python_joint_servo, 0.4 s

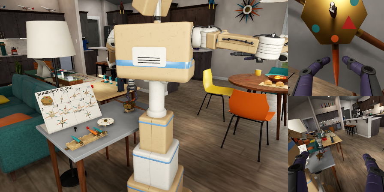R joints 105 123 -100 101 -56 71 144, 237 -452 494, 54 83 -14, 79 -55 -27, 126, tips 0 -74 146, 0 74 147. L joints 42 35 -53 55 -70 -32 11, 388 373 68, -1 0 -100, -17 98 0, 28, tips 0 23 147, 0 -21 147. Torso joints 698. Base. Camera -1069 -386 637, 87 38 -31, 40 -92 -2
right.servo_j([1.833, 2.151, -1.743, 1.768, -0.982, 1.231, 2.509])
right.gripper.move(0.126)
right.move_thumb(0.000, -0.074, 0.146)
right.move_index(0.000, 0.074, 0.147)
left.servo_j([0.739, 0.607, -0.917, 0.954, -1.223, -0.566, 0.193])
left.gripper.move(0.028)
left.move_thumb(0.000, 0.023, 0.147)
left.move_index(0.000, -0.021, 0.147)
torso.move(0.698)
base.move(0.000, 0.000, 0.000)

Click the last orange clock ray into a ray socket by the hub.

right.servo_j([1.832, 2.155, -1.736, 1.772, -0.984, 1.231, 2.511])
left.servo_j([0.615, 0.889, -0.902, 1.474, -1.285, -0.515, 0.562])
left.gripper.move(0.023)
left.move_thumb(0.000, 0.021, 0.147)
left.move_index(0.000, -0.019, 0.147)
torso.move(0.697)
